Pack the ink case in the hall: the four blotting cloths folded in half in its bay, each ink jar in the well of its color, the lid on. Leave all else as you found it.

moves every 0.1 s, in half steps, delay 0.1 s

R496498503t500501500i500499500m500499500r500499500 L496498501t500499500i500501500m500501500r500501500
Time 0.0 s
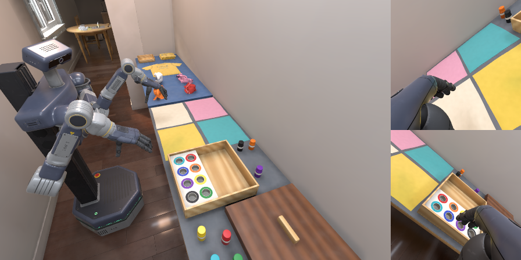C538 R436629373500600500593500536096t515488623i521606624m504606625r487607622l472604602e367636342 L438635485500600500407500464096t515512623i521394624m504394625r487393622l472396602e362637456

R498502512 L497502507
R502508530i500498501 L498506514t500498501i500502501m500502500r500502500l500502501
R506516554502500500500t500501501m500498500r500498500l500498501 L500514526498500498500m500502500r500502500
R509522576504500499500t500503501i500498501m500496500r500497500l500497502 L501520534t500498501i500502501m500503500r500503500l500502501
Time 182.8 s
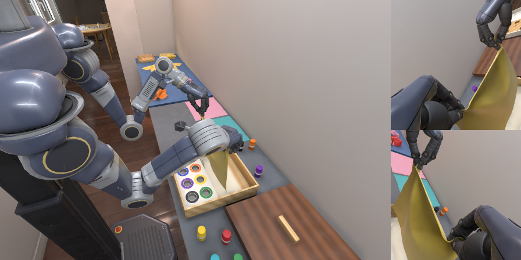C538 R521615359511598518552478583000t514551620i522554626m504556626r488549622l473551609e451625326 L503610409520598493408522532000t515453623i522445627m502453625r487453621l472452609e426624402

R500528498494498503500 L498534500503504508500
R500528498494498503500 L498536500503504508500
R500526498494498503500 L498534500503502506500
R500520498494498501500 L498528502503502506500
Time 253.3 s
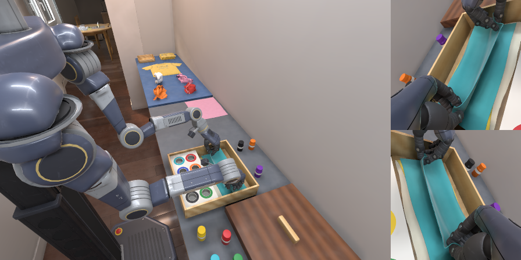C538 R533677364495600493552508585000t512540622i521548625m503547626r487547622l473549609e451626318 L516677416492600503405492531000t517455623i523442626m504447625r487451622l473449609e430622387

R494508501489500506500 L492510497504500512500t502475487i497519492m500508496l500501499
R496508499491500505500 L492508497503498510500t502474486i497520491l500502499
R496506499494500503500 L493504497503498506500t502473485
R498502498496500503500 L494502499501500504500t502473485i496521491m501508496l499500500
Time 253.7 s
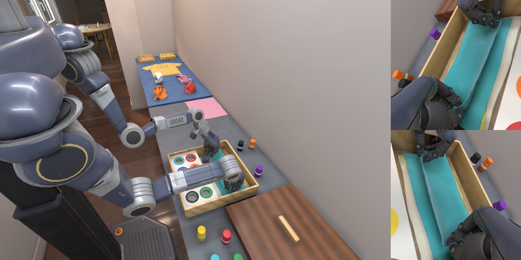C538 R532679364491599486552517584000t512540622i521548625m503547626r487547622l473549609e454625320 L514679415484599505406483529000t518454622i526443626m503449625r487451622l474450609e431621387

Lt502472484m501508496r500501500l499500500
L498498500t501481490i494517493m501505498
Lt502480489i495518492m501505497
Lt503476486i495520491m501507496
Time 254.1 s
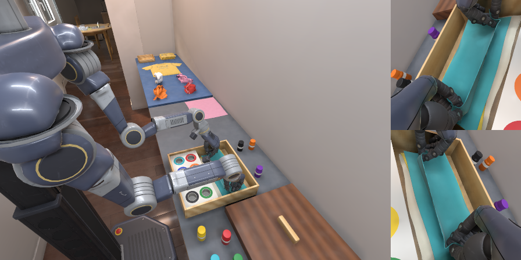C538 R532679364491598485552518584000t512540622i521548625m503547626r487547622l473549609e454625321 L514679415483598505406483530000t516451621i523443626m504450624r487452622l473450609e431621387

Rt507527486i497482490m502491494r500501500l500501500 Lt503478488i496519492m501505497r500499500l499499500
Rt505514494i499495497m501500497r500507500l500505500 Lt502493495i500510495m500498499r500493500l499494501
Rt503497500i499510500m500512500r500512501l499513500 Lt500511502i503500499m500488502r500490500l498486501
Rt503489502i500515500m501512500r500515500l499516501 Lt499519503i503495499m500486502r500487500l500487500
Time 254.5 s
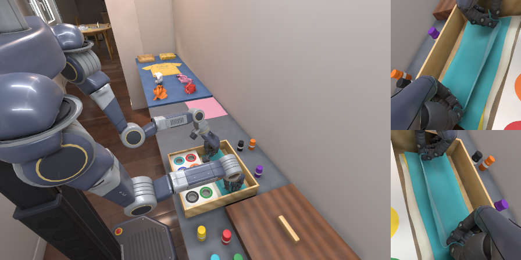C538 R532679364491598485552518584000t512541622i522550625m503551625r487551622l473552609e454625321 L514679415483598505406483530000t517452621i520441626m504450622r487448622l473446609e431621387

Rt503486503i499515500m501513500l500510500 Lt498521504i501494500m500485503r500492499l500491500
Rm501508500r500507499l501506500 Li501494500m500493501r500493500l500495500
Rt500496501i500503501m500504500 Lt500504500i500498500l500497500
Rt499500500 Lm500501500
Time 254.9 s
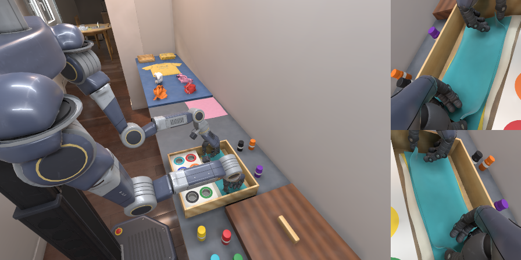C538 R532679364491598485552518584022t516529624i521566625m504565625r487564622l473566610e454625321 L514679415483598505406483530022t515472625i521435625m504435625r487437621l472434609e431621387

Rm500499500 Lm500501500
Rt500501500 Lt500499500
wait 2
R494490499m500501500 L493492497
R489482495t500499500i500501500m500502500r500501500l500502500 L490482497t500501500i500499500m500499500r500498500l500499500
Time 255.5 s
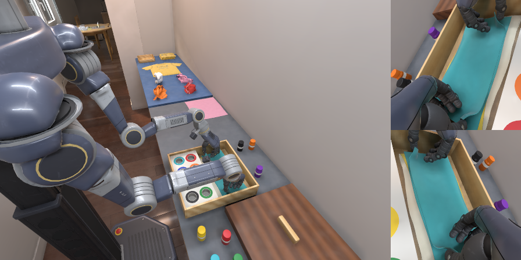C538 R532678364491598485552518584020t515529624i521565626m504564625r487565621l473566610e454625320 L513678415483598505406483530020t515471624i521435625m504436625r487435622l473433609e431621387

R487472494 L488470498
R487462496t500497500i500502500m500502500r500502500l500503500 L490462497t500503500i500498500m500497500r500497500l500498500
R492458497t500498500r500502500 L492460497m500498500l500498500
R493458497500502500500t500497500i500503500m500503500r500503500l499503500 L494460499500498500500t500503500i500497500m500497500r500497500l500497500
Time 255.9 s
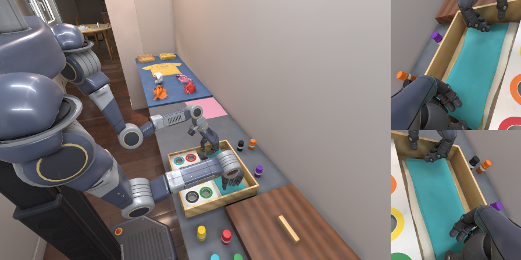C538 R530672363491598485552517584024t515527625i521566626m504566625r487567621l473569610e452625319 L512672415484599505406483530024t515473624i521434625m504434625r487433622l473432609e430622386

R493458497 L496458501
R493458497502504500500t500497500i500503500m500503500r500503500l500503500e499498510 L498456500500496498500t500503500i500496500m500496500r500497500l500496500
R496458499t500497500i500503500m500503500r500503500l500503500 L498458500500496498500t500503500
R496460499502504500500t500497500r500503500 L496460501500496500500t500504500i500497500m500497500r500497500l500497500e513492490
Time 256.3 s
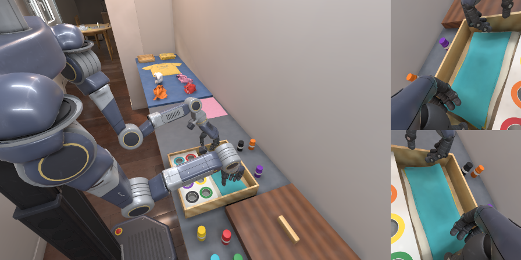C538 R529662363491599486554516583031t515524624i521570626m504570625r487570622l473573610e452625321 L511662415485599505405484527031t515476624i521430625m504429625r487429622l473427609e430622385

R498466498500504498500t500497500i500502500m500502500l500502500 L498466500500496500500m500498500
R498476498500504500500 L498476498500496498500
R498486500r500501500 L498486498
hold
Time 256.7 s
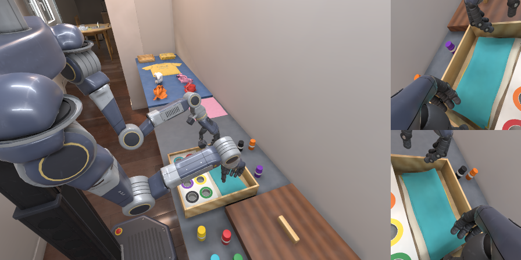C538 R529657363491599487556516581035t514522624i521572626m504572625r487572622l473574610e452625321 L511657415485599504404485525036t515479624i521428625m504428625r487427622l473426609e431621384

hold
hold
B500502500
B500506500
B501513500
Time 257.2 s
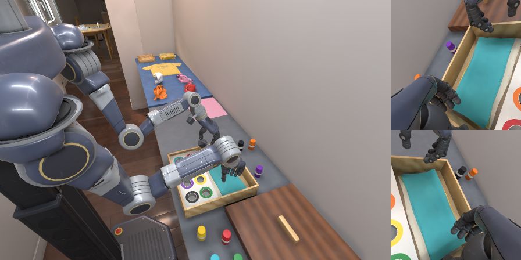C538 R528657363491599487556516581036t514521624i521572626m504572625r487573622l473575610e452625322 L511657416485599504404484525036t515479624i521428625m504428625r487427622l473426609e431621385

B501520500
L497500507498500500500 B501527500
B501534501
R496498503 B501540501
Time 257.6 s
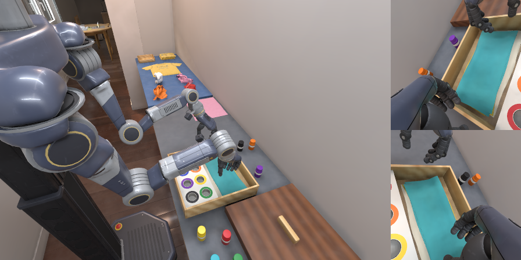C538 R525657374491599487556516581036t514521624i521572626m504572625r487573622l473575610e448625333 L507657427485599504404484525036t515479624i521428625m504428625r487427622l473426609e427621396

B502545501
B502550501
B502555501
B502559501
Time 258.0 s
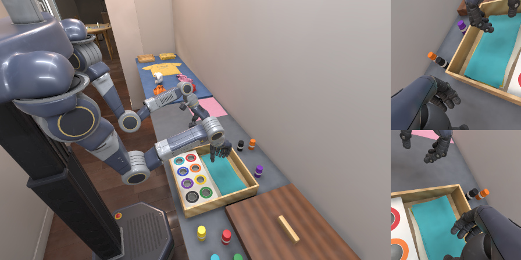C538 R517657395491599487556516582036t514521624i521572626m504572625r487573622l473575610e441625354 L500657447485599504404484525036t515479624i521428625m504428625r487427622l473426609e420621416

B502563501
B502566501
B502567501
B503568501
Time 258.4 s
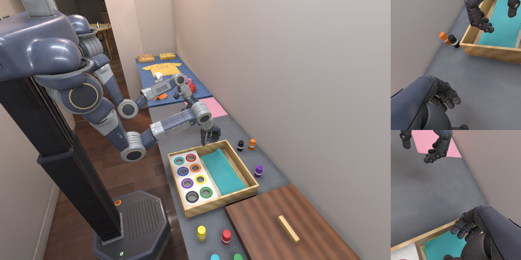C538 R509657419491599487555516582036t514521624i521572626m504572625r487573622l473575610e434625374 L491657471485599504404484524036t515479624i521428625m504428625r487427622l473426609e413621436

B503569501
B502570501
B502569501
B502567501
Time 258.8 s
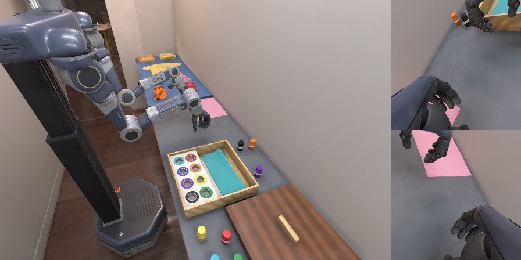C538 R499657448491599487555516582036t514521624i521572626m504572625r487573622l473575610e424625402 L481657500485599504404484524036t515479624i521428625m504428625r487427622l473426609e402621465

B502565501
B502562501
B503558501
B502554501
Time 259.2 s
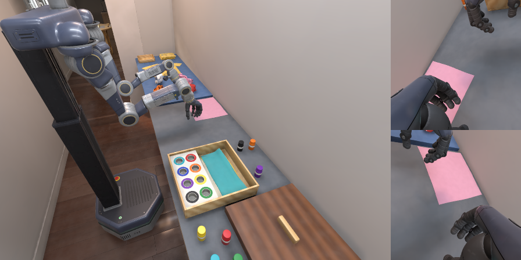C538 R488656475491599487555516582036t514521624i521572626m504572625r487573622l473575610e414625430 L470657527485599503404485524036t515479624i521428625m504428625r487427622l473426609e392621492

B502550501
B502545501
B502539500
B501532500
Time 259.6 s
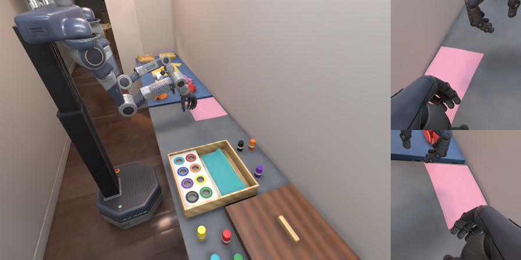C538 R481656496491599487555516582036t514521624i521572626m504572625r487573622l473575610e407625451 L463657548485599503404485524036t515479624i521428625m504428625r487427622l473426609e385621513

B500526501
B500520501
B501513500
hold
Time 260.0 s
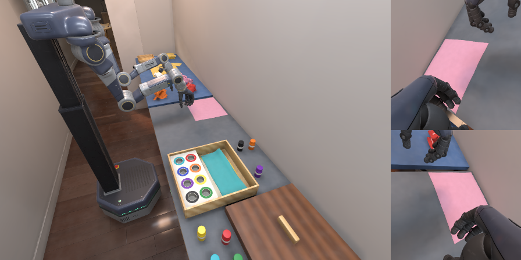C538 R477656506491599487555516582036t514521624i521572626m504572625r487573622l473575610e402625462 L459657558485599503404485524036t515479624i521428625m504428625r487427622l473426609e380621524

hold
hold
hold
hold
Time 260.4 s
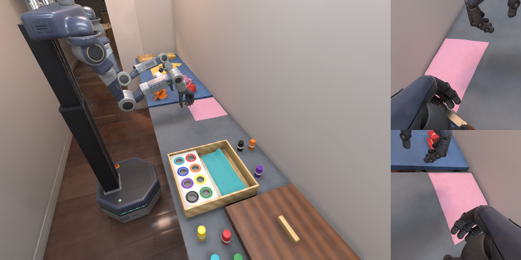C538 R478657505491599487555516582036t514521624i521572626m504572625r487573622l473575610e402625463 L460657557485599504404484524036t515479624i521428625m504428625r487427622l473426609e380621526

hold
hold
hold
hold
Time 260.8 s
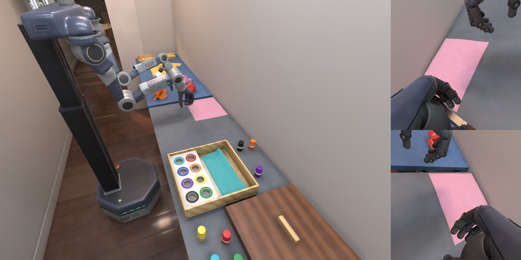C538 R478656506491599487555516582036t514521624i521572626m504572625r487573622l473575610e402625463 L459657558485599503404484524036t515479624i521428625m504428625r487427622l473426609e380621526

R513500504500502500500 L514500502
R530504512500506500500 L533504507500498500500
R550512521500510500500 L553510515500496500500
R563520527500512498500 L565518517500496500500
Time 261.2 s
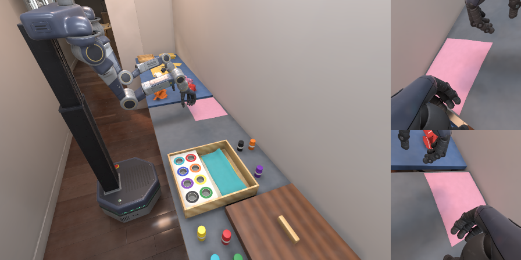C538 R482657508490599487557516581036t515521624i521572626m504572625r487573622l473575610e405624465 L464658559485599503404484523036t515479624i521428625m504428625r487427622l473426609e383619526

R565526527500512498500 L569526516502496500500
R560534524502510498500 L565534517502496498500
R552544521502508498500 L557544516
R545554518500506498500 L548554513500498498500
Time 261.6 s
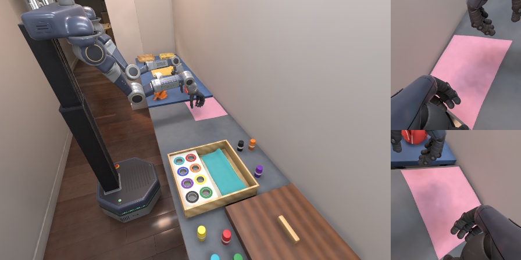C538 R496665513489599488563516576036t515521624i521572626m504572625r487573622l473575610e414618471 L479664563484599503403484520036t515479624i521428625m504428625r487427622l473426609e395612530

R534564513 L536564511
R523568509 L523568509
R511558505 L511558505
R504542501 L502542502
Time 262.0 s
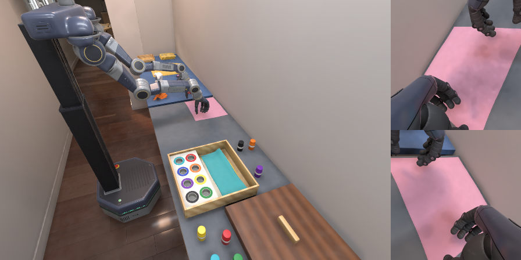C538 R504680516489599488565517574036t515521624i521572626m504572625r487573622l473575610e423613473 L487680565484599503403484519036t515479624i521428625m504428625r487427622l473426609e403606540

R498522500 L498520498
L496506499
hold
hold
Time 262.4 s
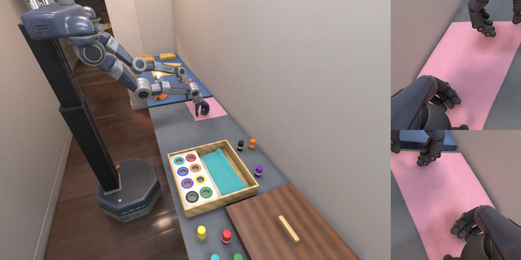C538 R504683517490599488565516574036t515521624i521572626m504572625r487573622l473575610e424612473 L487683565484599503403484519036t515479624i521428625m504428625r487427622l473426609e403605542

R500504500 L498502498
R500508498 L498508498
R498508498 L498510500
R496510499 L498510498
